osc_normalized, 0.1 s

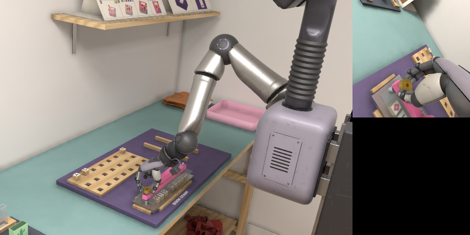R 428 -6 85, 0 0 -100, 97 23 0, 18, tips 13 23 104, 20 54 105, 5 54 105, -8 36 47. Base. Camera -90 898 726, 41 -84 -36, -87 -48 11

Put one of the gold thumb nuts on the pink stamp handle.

[0.000, 0.000, 0.000, 0.001, 0.000, -0.111, 0.93, 0.000, 0.006, -0.003, -0.005, -0.007, 0.001, 0.000, 0.000, 0.000, 0.000, 0.000, 0.000, 0.000, 0.000, 0.000]
